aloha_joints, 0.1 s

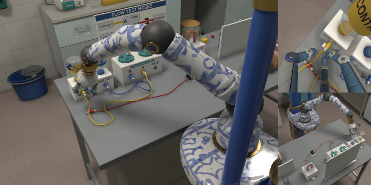R joints -53 46 -26 78 8 34 113, 621 351 84, 48 7 -88, 16 -99 1, 18, tips 0 -34 147, 8 4 147, -7 4 146. Torso joints 501. Base. Camera -355 570 720, 74 -37 -57, -48 -87 -6
[-0.921, 0.804, -0.454, 1.355, 0.139, 0.592, 1.974, 0.13, 0.000, -0.034, 0.147, 0.008, 0.004, 0.147, -0.007, 0.004, 0.146, 0.501, 0.000, 0.000, 0.000]

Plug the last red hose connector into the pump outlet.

[-0.738, 0.765, -0.223, 1.323, 0.161, 0.650, 1.591, 0.12, 0.000, -0.034, 0.147, 0.007, 0.004, 0.146, -0.007, 0.004, 0.146, 0.501, 0.000, 0.000, 0.000]
